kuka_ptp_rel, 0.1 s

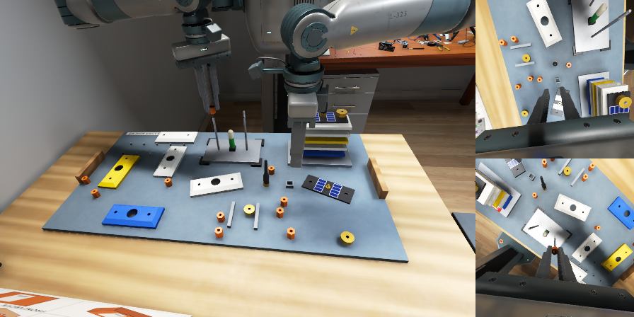R joints 95 47 -88 129 96 -92 51, 471 -205 1032, 0 0 -100, 50 -86 0, 15. L joints 92 17 -94 93 91 -86 -15, 612 18 979, 0 0 -100, -100 0 0, 28. Torso joints 735. Base. Camera 1049 -15 1344, -75 -17 -64, -15 98 -9

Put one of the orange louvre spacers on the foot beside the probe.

R: PTP_REL {A1 -1.20, A2 -0.03, A3 -0.66, A4 0.09, A5 -1.60, A6 0.69, A7 0.08}
R: GRIP(9.2)
